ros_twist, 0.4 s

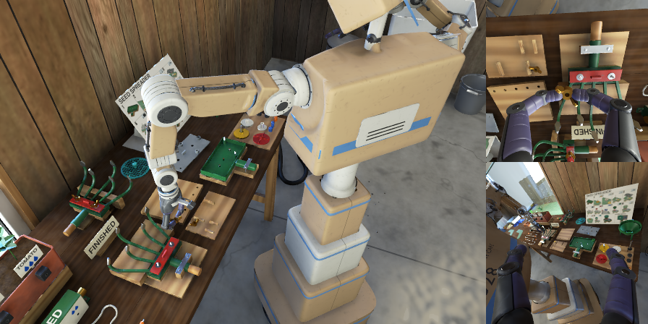R 338 -123 1351, 7 91 -40, 86 -26 -44, 126, tips 0 -74 146, 0 74 147. L 56 599 972, 0 -1 -100, -71 71 0, 11, tips 0 15 129, 0 -13 130. Base. Camera -689 665 1955, 66 -27 -71, -39 -92 -1

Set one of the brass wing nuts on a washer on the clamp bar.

right_twist: {linear: {x: 0.000, y: 0.000, z: 0.000}, angular: {x: 0.00, y: 0.00, z: 0.00}}
right_gripper: {position: 0.126}
right_thumb: {thumb_x: 0.000, thumb_y: 0.000, thumb_z: 0.000}
right_index: {index_x: 0.000, index_y: 0.000, index_z: 0.000}
left_twist: {linear: {x: -0.141, y: 0.182, z: -0.015}, angular: {x: 0.01, y: 0.02, z: 1.01}}
left_gripper: {position: 0.000}
left_thumb: {thumb_x: 0.000, thumb_y: 0.000, thumb_z: 0.000}
left_index: {index_x: 0.000, index_y: 0.000, index_z: 0.000}
cmd_vel: {linear: {x: 0.000, y: 0.000}, angular: {z: 0.000}}
